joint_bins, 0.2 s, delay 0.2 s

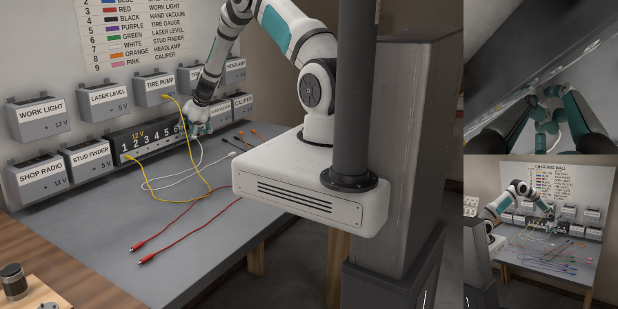R joints 23 51 84 -142 -19 -55, 755 -238 77, 52 -1 -85, -85 2 -52, 39, tips 0 28 100, 13 5 143, 16 22 108, -16 22 108, -16 3 145. Torso joints 752. Base. Camera -287 733 526, 61 -71 -36, -77 -63 -5

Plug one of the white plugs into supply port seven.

128 128 129 129 128 126 62 128 128 128 128 128 128 128 128 128 128 128 128 128 128 128 128 128 128 128
